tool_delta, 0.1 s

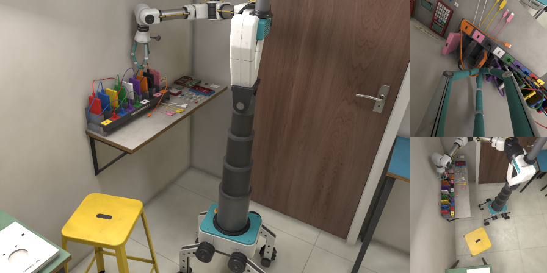R -318 684 1835, -9 99 5, -45 1 -89, 0, tips 0 -5 201, 4 3 201, -6 5 201. Base. Camera 1737, 2 52 85, 100 -4 0

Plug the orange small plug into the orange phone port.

R506499500498500489519t500518493i481488491m520486491 B500500500
